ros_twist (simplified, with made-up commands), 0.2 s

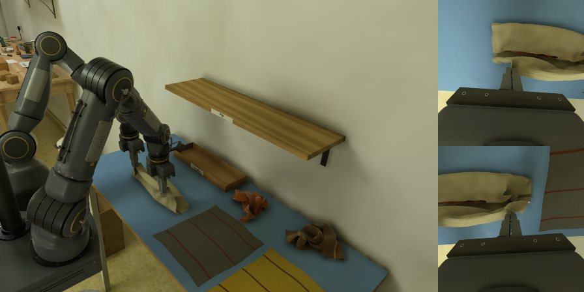R 418 -102 93, 7 0 -100, 0 -100 0, 2. L 420 103 92, 7 0 -100, 0 -100 0, 2. Base. Camera -74 -911 784, 60 64 -48, 75 -66 6

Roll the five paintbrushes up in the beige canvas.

right_twist: {linear: {x: 0.175, y: 0.001, z: 0.000}, angular: {x: 0.02, y: 0.12, z: 0.00}}
right_gripper: {position: 0.000}
left_twist: {linear: {x: 0.176, y: 0.001, z: -0.001}, angular: {x: -0.01, y: 0.14, z: 0.00}}
left_gripper: {position: 0.000}
cmd_vel: {linear: {x: 0.000, y: 0.000}, angular: {z: 0.00}}
